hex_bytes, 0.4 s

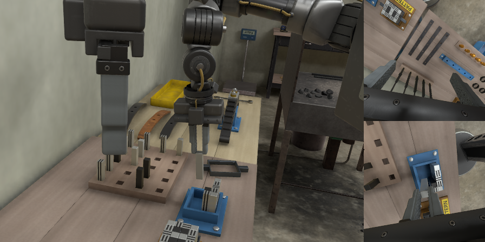R 71 364 757, 11 99 -3, 97 -11 -23, 16. L -59 131 334, 0 100 0, 16 0 -99, 110. Base. Camera 537, 3 36 93, 100 -8 0

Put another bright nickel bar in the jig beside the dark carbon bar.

7C78F795081C802800E40800800800800800800000800800800
